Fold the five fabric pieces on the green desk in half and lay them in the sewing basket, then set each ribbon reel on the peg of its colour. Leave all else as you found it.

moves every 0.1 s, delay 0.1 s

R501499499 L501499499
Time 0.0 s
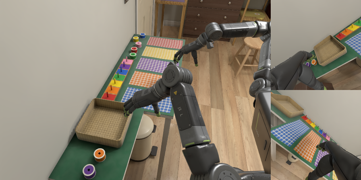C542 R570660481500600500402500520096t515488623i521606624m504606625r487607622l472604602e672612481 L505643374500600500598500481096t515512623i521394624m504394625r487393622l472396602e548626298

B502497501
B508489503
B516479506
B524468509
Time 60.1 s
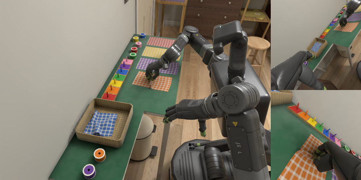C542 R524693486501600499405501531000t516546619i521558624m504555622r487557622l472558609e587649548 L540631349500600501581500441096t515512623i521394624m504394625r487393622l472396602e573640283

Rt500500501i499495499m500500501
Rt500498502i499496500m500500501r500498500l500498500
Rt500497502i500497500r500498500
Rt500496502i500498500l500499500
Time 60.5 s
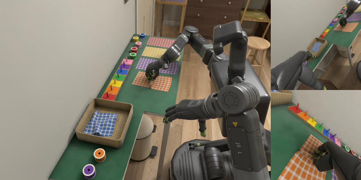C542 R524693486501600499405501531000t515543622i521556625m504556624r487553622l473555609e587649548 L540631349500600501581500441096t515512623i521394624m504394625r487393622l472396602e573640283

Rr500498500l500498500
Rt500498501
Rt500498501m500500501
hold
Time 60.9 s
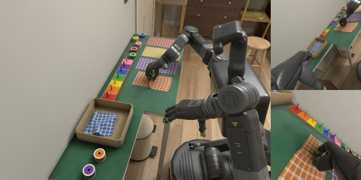C542 R523693486501600499405501531001t515540624i521556625m504555624r487551622l472553609e587649548 L540631349500600501581500441096t515512623i521394624m504394625r487393622l472396602e573640283

hold
Rr500499500l500499500
Rt500499500
Rt500502499i500498500m500499500
R502501500t502516494i499491497m500495498
R502500500t504531484i499483492m500491495
Rt506538476i498476488m501488494
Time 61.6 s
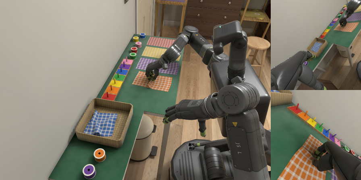C542 R524693486501600499405501531000t516542623i521555625m504554625r487550622l472552609e587649548 L540631349500600501581500441096t515512623i521394624m504394625r487393622l472396602e573640283

Rt506537476
hold
Rt506536476r500499500l500499500
Rm499489494
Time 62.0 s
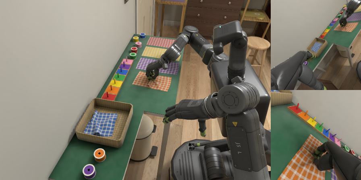C542 R524693486501600499405502531000t516545622i522555625m506553624r487550622l472552609e587649548 L540631349500600501581500441096t515512623i521394624m504394625r487393622l472396602e573640283

Rr500499500
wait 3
R501498500
R501495500
R500492500
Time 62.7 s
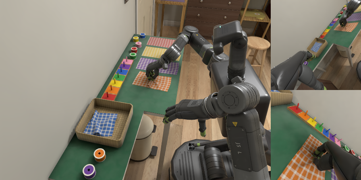C542 R524693486502600499405502531000t516545622i522555625m505553624r487549622l472551609e587648548 L540631349500600501581500441096t515512623i521394624m504394625r487393622l472396602e573640283

R500489501
R501486500
R501483500
R501481500
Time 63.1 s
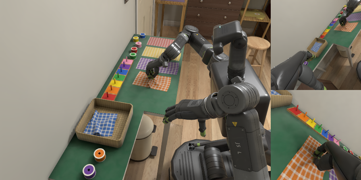C542 R524688486502600499405502531000t516545622i522555625m505553624r487549622l472551609e586647548 L540631349500600501581500441096t515512623i521394624m504394625r487393622l472396602e573640283

R501480500
R501478500e499490499
R501480500e499491499
R501486500e500494500
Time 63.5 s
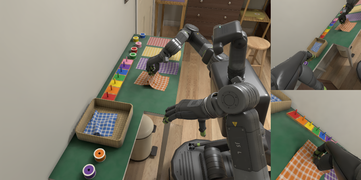C542 R524682486502600499405502531000t516545622i522555625m505553624r487549622l472551609e586645548 L540631349500600500581500441096t515512623i521394624m504394625r487393622l472396602e573640283

R501495500
hold
hold
hold
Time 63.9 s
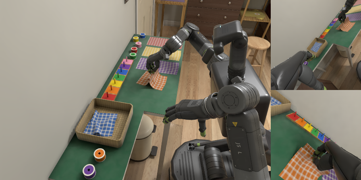C542 R524679486502600499405502531000t516545622i522555625m505553624r487549622l472551609e586643547 L540631349500600500581500441096t515512623i521394624m504394625r487393622l472396602e573639283

hold
R501492500500499500500 L502499499
R501485500500498501500 L503499498
R500476499500497501500 L503499496
R500472499500496501500 L504499495
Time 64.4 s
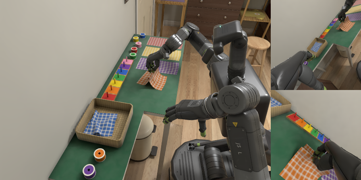C542 R524676486501600499404501529000t516545622i522555625m505553624r487549622l472551609e586643547 L540631348500600501581500441096t515512623i521394624m504394625r487393622l472396602e574640283

R500466498500496500500 L504499495
R500464496500495500500i497475488 L505499495
R498464490500495500500e490481492 L505499494
R496468483500495501500t506536476e484480489 L505499493
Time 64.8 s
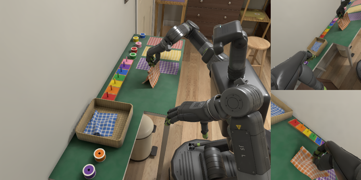C542 R523664486501600499403501524000t515545622i522555625m505553624r487549622l472551609e584639546 L541631346500600500581500441096t515512623i521394624m504394625r487393622l472396602e575640282

R494477475501496501500i498475487r500499500l500499500 L504499493
R493485468500496500500m500489494 L504499494
R492493465500497500500 L504499494
R492497464500498500500 L505499494
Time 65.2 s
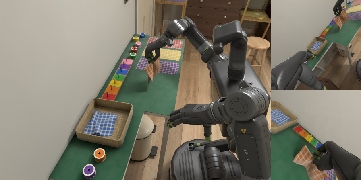C542 R521654475501600500402501517000t515545622i521555625m505552624r487548622l472550609e573630539 L543631344500600501581500441096t515512623i521394624m504394625r487393622l472396602e578642281

R492499464500498501500 L505499494
R492500463 L505499495
R492500464499498500500e476486475 L505499495
R492500464500498500500e475488473 L505499494
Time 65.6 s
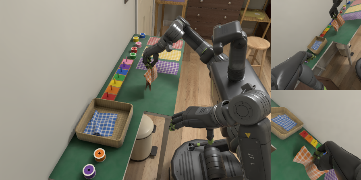C542 R517654460500600500401500515000t515545622i521555625m505552624r487548622l472550609e561625529 L544631341500600501581500441096t515512623i521394624m504394625r487393622l472396602e580643280

R492499465500498500500e477489473 L505499494
R492500464500498500500 L505499495
R492500464499498501500 L505499495
R492500464499498501500 L505499495
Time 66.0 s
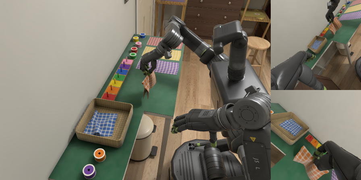C542 R513654446501600500401501512000t515545622i521555625m505552624r487548622l472550609e552621517 L546631338500600501581500441096t515512623i521394624m504394625r487393622l472396602e583644280

R492499464499498501500 L504498495
R493499465500498500500 L504498496
R493499464500498500500e485492467 L504499497
R492500464500498500500 L503499498
